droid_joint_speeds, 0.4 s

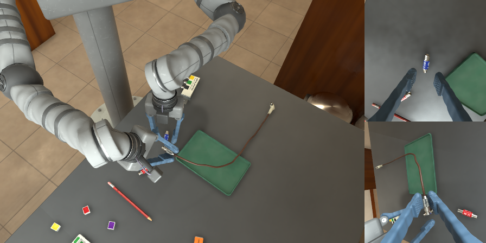R joints 65 4 -42 54 -140 107 -28, 656 60 112, -6 61 -79, 48 -68 -56, 11. L joints 67 25 -69 93 -154 117 172, 570 76 48, 12 -7 -99, 51 86 1, 38. Camera 970 -50 834, -47 21 -86, 38 93 2

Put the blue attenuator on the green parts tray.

[0.00, 0.00, 0.00, 0.00, 0.00, 0.00, 0.00, 1.00, -0.04, -0.01, 0.04, 0.00, -0.05, 0.04, -0.02, 0.69]
